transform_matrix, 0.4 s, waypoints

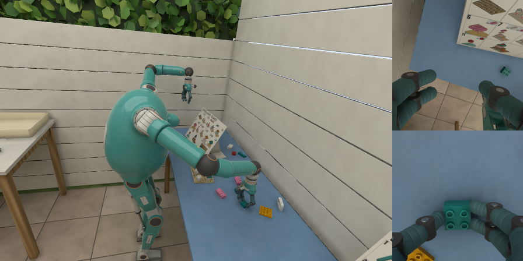R 515 -389 24, 1 1 -100, -28 96 0, 27, tips 0 -23 145, 12 21 146, -12 21 146. L 341 469 331, -1 0 -100, 30 -95 0, 50, tips 0 34 145, 12 -33 146, -12 -33 146. Base. Camera -20 -1117 827, 26 87 -42, 97 -24 9
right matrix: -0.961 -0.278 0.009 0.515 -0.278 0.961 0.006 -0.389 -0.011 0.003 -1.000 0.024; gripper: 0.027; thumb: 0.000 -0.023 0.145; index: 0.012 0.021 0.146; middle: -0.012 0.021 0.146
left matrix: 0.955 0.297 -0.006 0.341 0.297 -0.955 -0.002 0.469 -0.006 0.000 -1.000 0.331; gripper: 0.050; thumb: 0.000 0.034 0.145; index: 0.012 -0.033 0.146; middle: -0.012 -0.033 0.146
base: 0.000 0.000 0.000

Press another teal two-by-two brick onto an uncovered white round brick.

right matrix: -0.968 -0.253 0.008 0.506 -0.252 0.968 0.005 -0.376 -0.009 0.003 -1.000 0.064; gripper: 0.012; thumb: 0.000 -0.007 0.140; index: 0.012 0.010 0.142; middle: -0.012 0.009 0.142
